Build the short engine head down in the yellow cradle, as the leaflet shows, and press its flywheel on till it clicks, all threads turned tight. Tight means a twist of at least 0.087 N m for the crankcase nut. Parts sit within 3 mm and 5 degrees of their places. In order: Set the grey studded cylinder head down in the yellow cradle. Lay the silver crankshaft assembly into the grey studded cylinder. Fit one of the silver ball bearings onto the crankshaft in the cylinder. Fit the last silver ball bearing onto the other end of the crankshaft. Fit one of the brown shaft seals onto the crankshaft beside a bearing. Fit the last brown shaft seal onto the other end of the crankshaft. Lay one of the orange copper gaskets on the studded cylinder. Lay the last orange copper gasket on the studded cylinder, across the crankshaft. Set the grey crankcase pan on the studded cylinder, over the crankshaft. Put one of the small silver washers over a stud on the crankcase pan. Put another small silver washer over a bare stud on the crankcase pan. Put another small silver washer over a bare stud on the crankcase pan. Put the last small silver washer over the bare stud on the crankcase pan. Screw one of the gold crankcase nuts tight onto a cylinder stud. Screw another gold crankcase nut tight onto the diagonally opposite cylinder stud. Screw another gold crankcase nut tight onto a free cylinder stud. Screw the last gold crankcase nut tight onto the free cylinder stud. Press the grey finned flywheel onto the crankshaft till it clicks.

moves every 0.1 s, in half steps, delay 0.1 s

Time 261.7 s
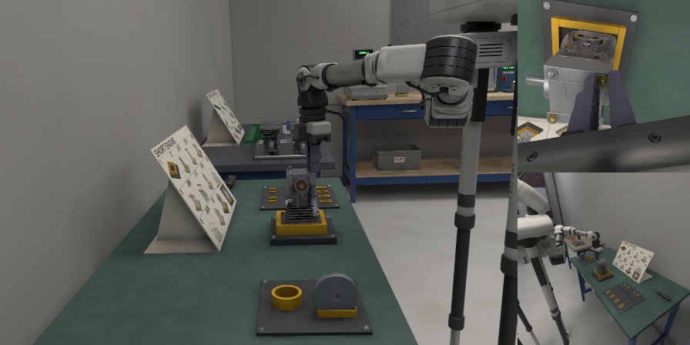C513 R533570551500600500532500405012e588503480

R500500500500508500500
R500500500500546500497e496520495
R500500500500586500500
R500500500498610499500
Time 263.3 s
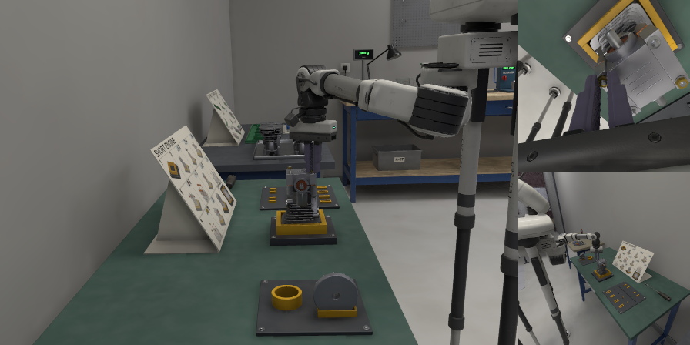C513 R533570551500600500419500559010e583524477

R501500498498614499500
R501500498498616499500e504494498
R501500498499608502500e507480500
R500500500499570502500
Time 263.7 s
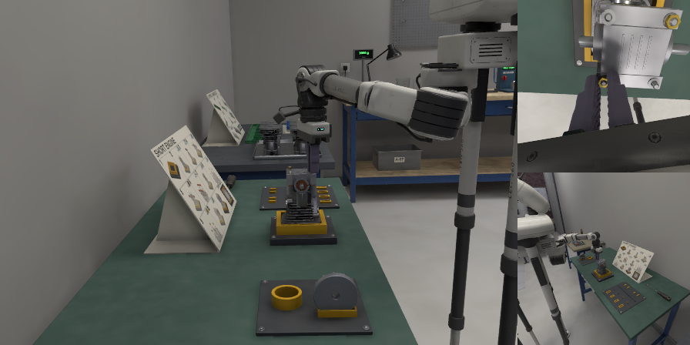C513 R533570551500600500486500599009e583524477

R500500500498530499500
hold
hold
R500500500500516500500
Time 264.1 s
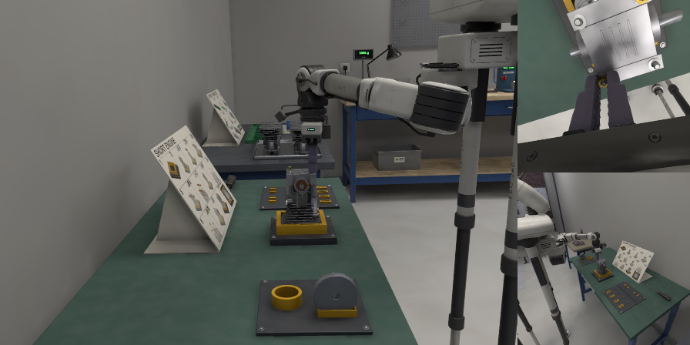C513 R533570551500600500518500598010e584522477

R500500500500532500500
R500500500500542500500
R500500500500544500500
R500500500500544500500
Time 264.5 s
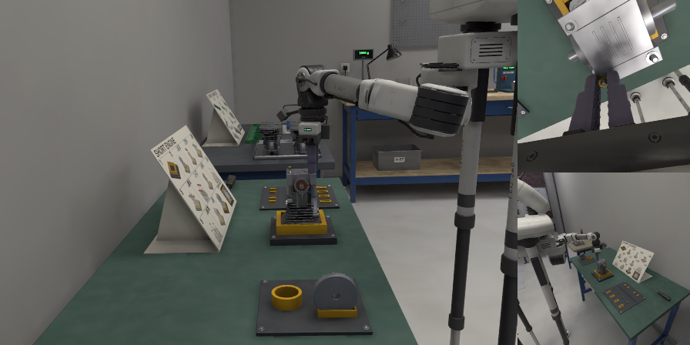C513 R533570551500600500535500594010e583524477

R500500500500542500500
R500500500499542502500
R500500500497540501500
R501500498498528499505
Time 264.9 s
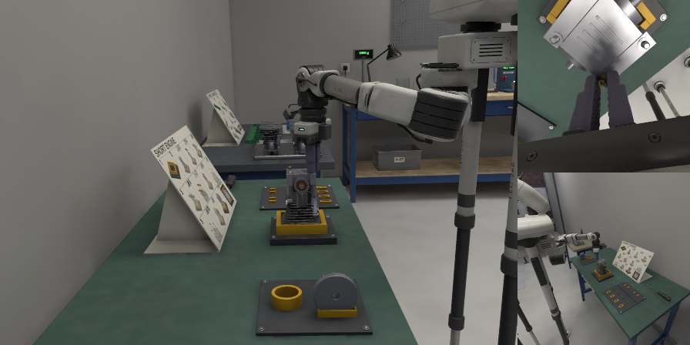C513 R533570551499600500561500580010e583526477

hold
hold
R500500500
hold
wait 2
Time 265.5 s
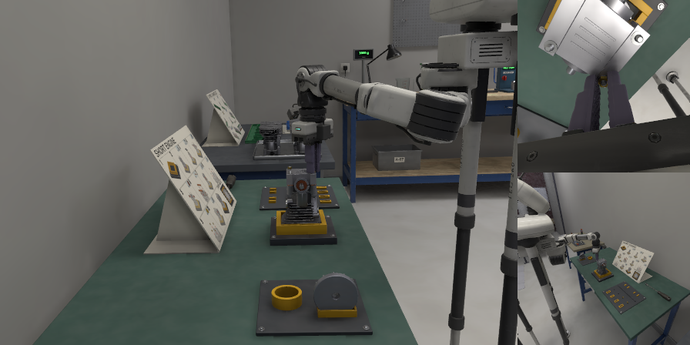C513 R533570551500600500570500572010e582526477

R500500500500500500510
R500500500500500500507
hold
hold
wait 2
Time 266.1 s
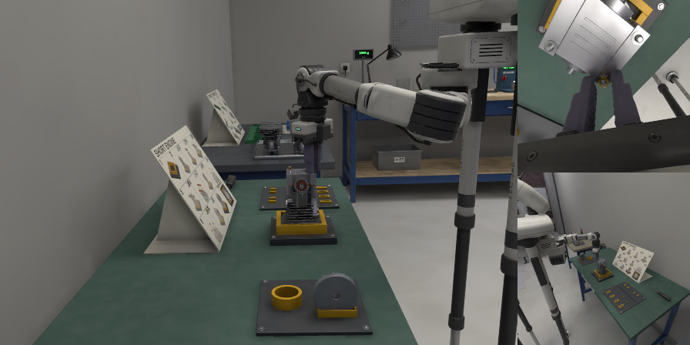C513 R533570551500600500570500572017e582526477

R500494500
R500482500
R500468510500496500503
R501456527500486500503
R503466556500472500503
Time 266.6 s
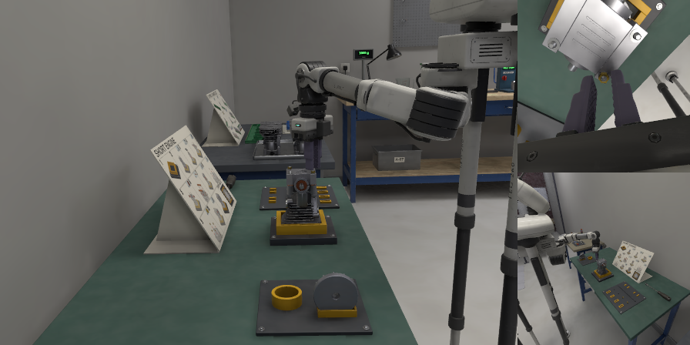C513 R533566552500600500569500572017e582525478

R503492584502456501503
R505518603502446501500
R506530608500442500500
R506536608500442500500
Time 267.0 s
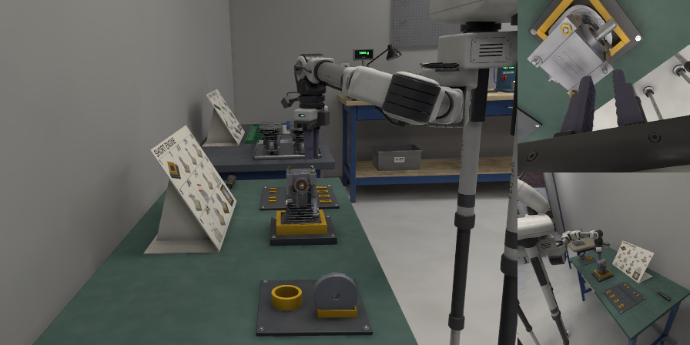C513 R533564567499600500547500588020e570517485

R505540605503444499500
R504546604503444499500
R502546603502444501500
R504546604502446501500
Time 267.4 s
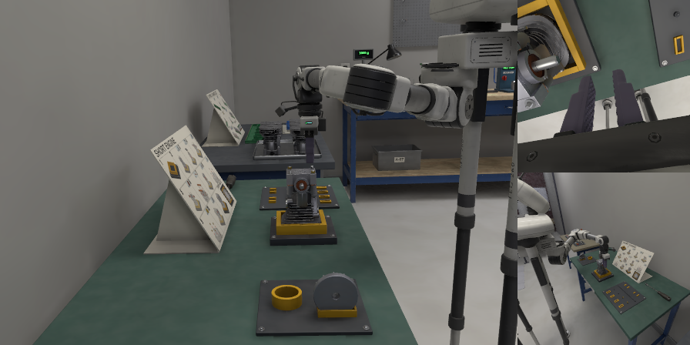C513 R534573591500600499504501600020e550513505

R505546603502446501500
R505548603502444501500
R505548603502444501500
R505546603503446499500
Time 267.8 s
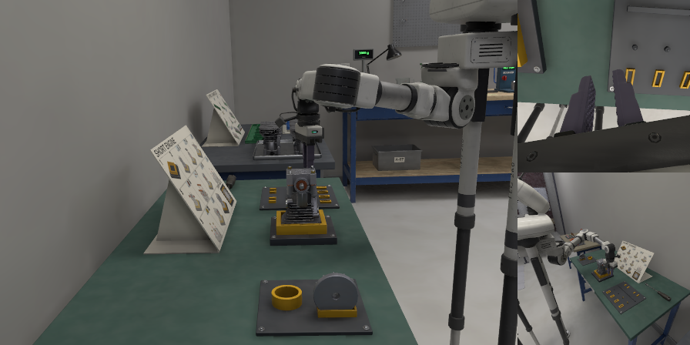C513 R535581609500600499471501596020e540513520

R505546603503446499500
R503546602502446501500
R504548604502444501500
R503548594502448501500
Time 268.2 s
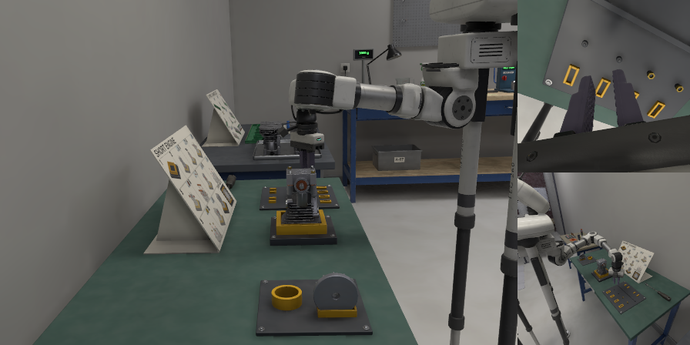C513 R536591629500600499437501578020e532517541

R503552580502458501500
R502550554502470501500
R501542527
R499526509
